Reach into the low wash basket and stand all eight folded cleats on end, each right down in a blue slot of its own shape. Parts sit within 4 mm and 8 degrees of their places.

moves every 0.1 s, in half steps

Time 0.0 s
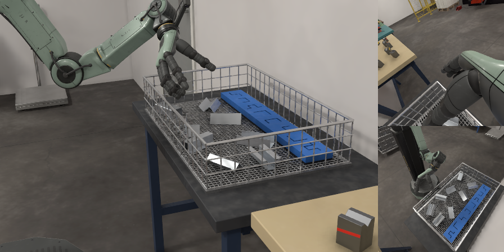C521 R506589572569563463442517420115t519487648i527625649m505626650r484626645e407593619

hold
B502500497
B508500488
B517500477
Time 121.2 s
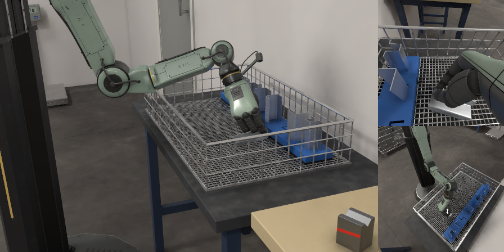C521 R555638596544589513492518402000t519548648i522566650m508552584r487549574e443600614

R504468507477512516500
R504466507477512516500
R503464505477512516500
R503464505480510514500
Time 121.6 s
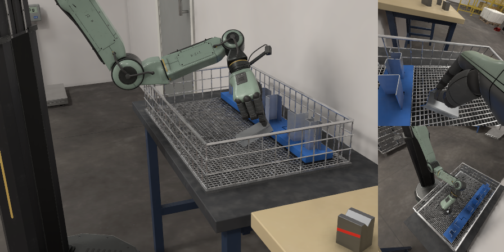C521 R555631596534594493482499402000t519548648i522566650m508552584r487549574e452596619

R503466505485508511500
R501472502492506507500
R500480500497502502500
R500490500498500501500
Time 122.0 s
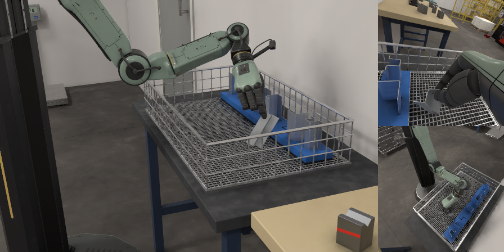C521 R555626596530595487479493402000t519548648i522566650m508552584r487549574e457593621

hold
hold
hold
R501488502501500497500t502507498i501493498m500500499
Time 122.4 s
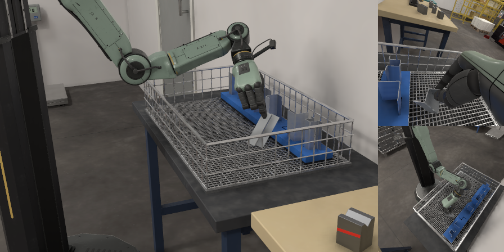C521 R555625596529595487479493403000t519548648i522566650m508552583r487549574e458593621

R504476507501498495500t503513496i502487496m500501497r500501498
R511470515506492490500t503516494i503484494m500500496r500501497
R517466520508488486500t503516494m500500496r500501497
R521464527511486480500m500500497r500501497
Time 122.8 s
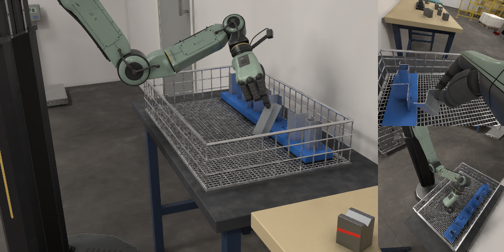C521 R558619599537593492484498401000t519549648i523565650m508553580r487550571e457593621

R525468534514484473500m500501497r500501497
R528478537518480471500
R531486537521480472500m500501498
R530498536520482475500
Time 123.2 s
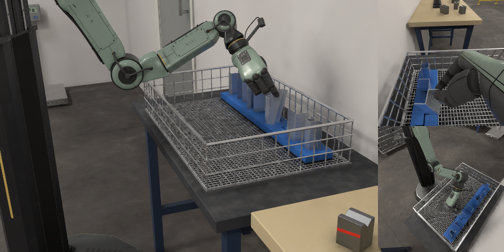C521 R566614609557581512500514401000t519549648i523565650m508554576r487551568e452596620

R528510532518482476500
R520526526514486480500
R512534516511490487500
R507536508
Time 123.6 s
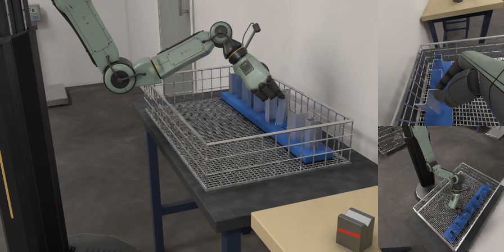C521 R570619615564573525512523403000t519549648i523565650m508554576r487551568e446599618

R503528501
R499516498502500499500
hold
hold
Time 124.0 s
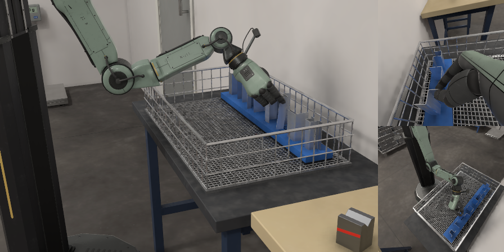C521 R571622615565572526512523404000t519549648i523565650m508554576r487551568e445599618

hold
R500500500
R504500502497500499500
R506500503494502497500
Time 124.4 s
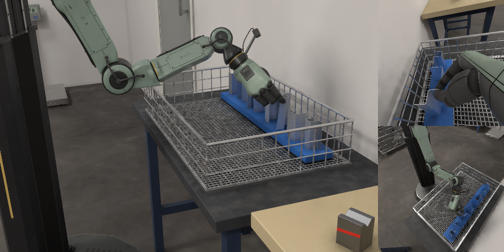C521 R571622615565572524512522403000t519549648i523565650m508554576r487551568e445599618

R507500505494502497500
R507500505494502497500
R505502504
R501506502
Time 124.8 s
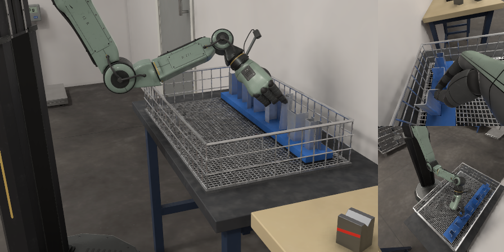C521 R573623616567572521511518402000t519549648i523565650m508554576r487551568e446599619

R499506498t504516494r500500499
R499506498
R500506500
R500506500
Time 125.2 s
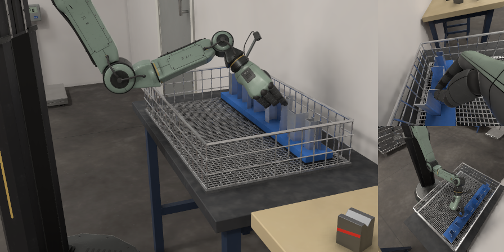C521 R573624616567572521511518402000t519549648i523565650m508554576r487551567e445599619

R497508499501500497500
R494508497501500495500
R491508496502500492500
R492506498502500492500
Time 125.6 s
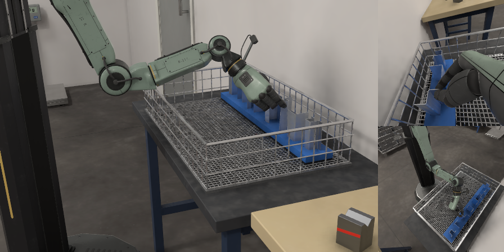C521 R572626615570568522512519402000t519549648i523565650m508554576r487551567e442600619

R492508498502500492500
R492508498503500494500
R495508499502500496500
R499510498
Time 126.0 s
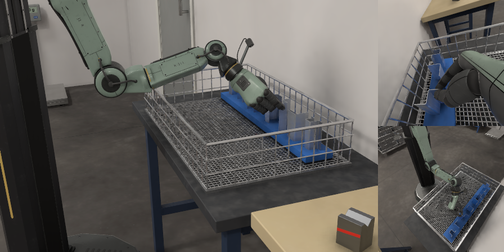C521 R570628615572565523513519403000t519549648i523565650m508554576r487551567e439601618

R500512500
R500512500
Rt505516494
hold
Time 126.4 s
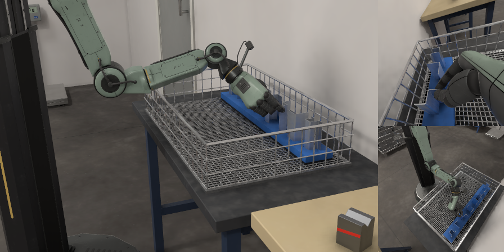C521 R570630615572565523513519403000t520549648i523565650m508554576r487551567e438601618

R500502500
hold
Rt504515495
Rt502507498i501493498
Rt500500499i500501500
R500500500t500499500
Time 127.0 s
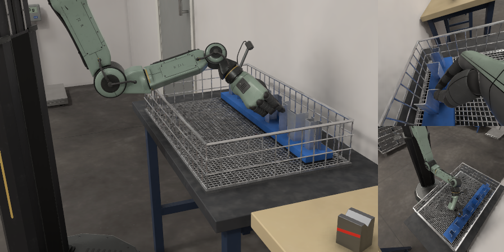C521 R570630615572565523513519403000t520547648i523566650m508554576r487551567e438601618

R500498500
Ri500501500
R500496500t501499500i500502500
R500492500t500494500i499506500m500500501r500499501
R500488500t500491500i498508500m500498505r500498506
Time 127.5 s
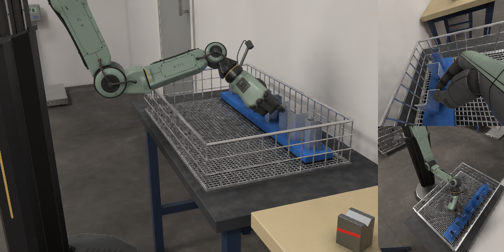C521 R570629615572565523513519403000t520545648i523569650m508554576r487551567e438601618

R500480500i498506500m500496507r500499507
R500468500m500500506r500500508
R488454500m500500504r500499506
R470442501m500500503r500499505
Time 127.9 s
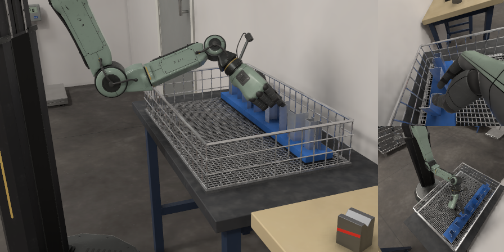C521 R569622615572565523513519403007t520538648i521575650m508552583r487550576e439601618

R456436500m500500503r500499503
R449436500m500500503
R446438499m500500503
R449442500m500500503
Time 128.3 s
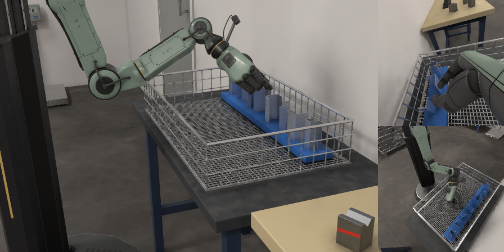C521 R558607615572565523513519403007t520538648i521575650m508552587r487549579e433603617

R456452500m500501502
R465462500
R479476500m500501501
hold
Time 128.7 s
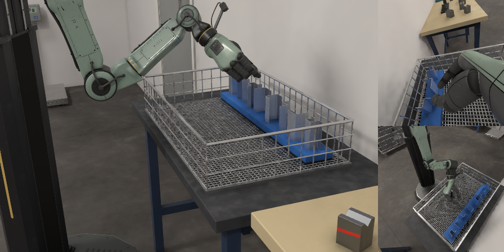C521 R550599615572565523513519403007t520538648i521575650m508552589r487549579e431603617

R500500500
hold
hold
hold
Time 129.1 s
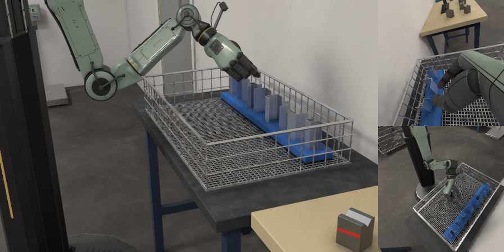C521 R550599615572565523513519403007t520538648i521575650m508553590r487549579e431603617

hold
hold
hold
hold
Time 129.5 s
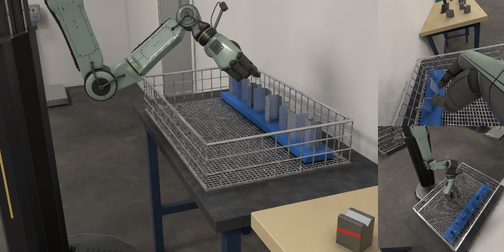C521 R550599615572565523513519403007t520538648i521575650m508553590r487549579e431603617

hold
hold
hold
hold
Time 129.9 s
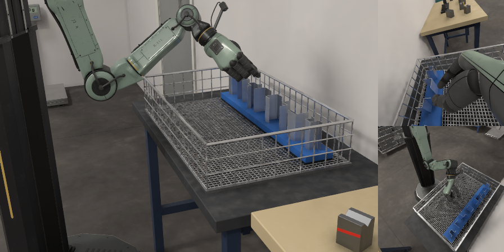C521 R550599615572565523513519403007t520538648i521575650m508553590r487549579e431603617

done
